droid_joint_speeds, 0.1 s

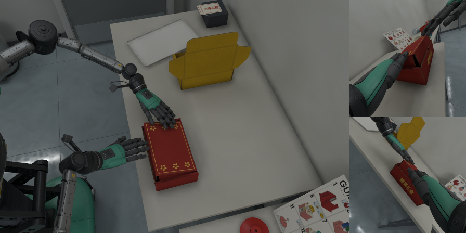R joints 91 42 -95 125 37 -64 70, 466 -6 885, 13 6 -99, 89 43 14, 31, tips 56 104 74, 27 144 97, 4 156 98, -19 148 93, -40 123 85. L joints 90 51 -107 74 -17 36 109, 595 162 828, 0 -46 -89, -63 69 -35, 30, tips 56 -103 75, 27 -143 96, 4 -154 102, -18 -145 97, -40 -123 85. Torso joints 219. Base. Camera 576 -465 1842, 10 53 -84, 98 -18 0

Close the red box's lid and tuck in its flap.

[-0.16, -0.15, -0.04, -0.47, -0.09, 0.29, -0.15, 0.69, 0.000, 0.000, 0.000, 0.000, 0.000, 0.000, 0.000, 0.000, 0.000, 0.000, 0.000, 0.000, 0.000, 0.000, 0.000, 0.06, 0.03, 0.00, -0.01, -0.04, 0.07, -0.02, 0.67, 0.000, 0.000, 0.000, 0.000, 0.000, 0.000, 0.000, 0.000, 0.000, 0.000, 0.000, 0.000, 0.000, 0.000, 0.000, 0.000, 0.000, 0.000, 0.00]
